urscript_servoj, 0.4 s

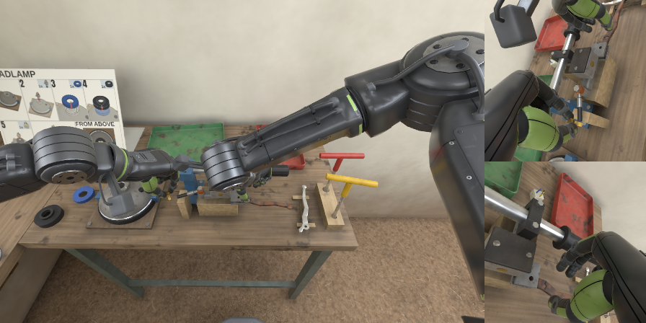R joints 106 6 -115 110 69 -89 120, 426 -16 903, -5 -14 -99, 96 -30 0, 32, tips 15 23 125, 24 70 126, 6 70 125, -10 40 66, -21 39 59. L joints 76 67 -76 134 67 -62 24, 395 174 942, 8 7 -99, -71 71 -1, 0, tips 16 -39 124, 17 -56 125, 6 -45 62, -10 -42 56, -22 -42 51. Torso joints 387. Base. Head 0 47. Camera 102 2 1355, 68 0 -73, 0 -100 0
servoj([1.8558, 0.1132, -2.0002, 1.9242, 1.2055, -1.5481, 2.0929]) # right
rq_move(170) # right
set_thumb([0.015, 0.023, 0.125]) # right
set_index([0.024, 0.070, 0.126]) # right
set_middle([0.006, 0.070, 0.125]) # right
set_ring([-0.010, 0.040, 0.066]) # right
set_little([-0.021, 0.039, 0.059]) # right
servoj([1.3346, 1.1665, -1.3314, 2.3420, 1.1666, -1.0833, 0.4153]) # left
rq_move(255) # left
set_thumb([0.016, -0.039, 0.124]) # left
set_index([0.017, -0.056, 0.125]) # left
set_middle([0.006, -0.045, 0.062]) # left
set_ring([-0.010, -0.042, 0.056]) # left
set_little([-0.022, -0.042, 0.051]) # left
set_torso([0.387])
set_base([0.000, 0.000, 0.0000])
set_head([0.0017, 0.8186])

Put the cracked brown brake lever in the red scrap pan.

servoj([1.8481, 0.1166, -2.0073, 1.9269, 1.1948, -1.5449, 2.0973]) # right
set_thumb([0.015, 0.022, 0.125]) # right
set_middle([0.006, 0.070, 0.126]) # right
servoj([1.3343, 1.1607, -1.3317, 2.3418, 1.1630, -1.0860, 0.4202]) # left
set_thumb([0.018, -0.053, 0.119]) # left
set_index([0.019, -0.042, 0.120]) # left
set_middle([0.006, -0.045, 0.063]) # left
set_ring([-0.011, -0.042, 0.056]) # left
set_base([0.000, 0.000, -0.0002])
